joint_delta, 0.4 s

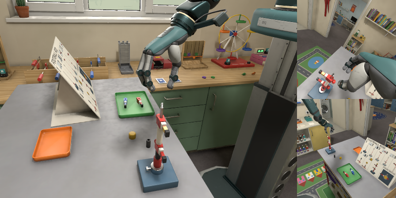R joints -5 38 120 -16 18, 588 68 1085, 3 19 -98, 98 -17 0, 33, tips 15 23 124, 24 71 125, 6 71 125. Torso joints 866. Base. Camera 809 459 1282, -39 -79 -47, -91 42 4

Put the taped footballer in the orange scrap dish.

R467521472507502501t500500500
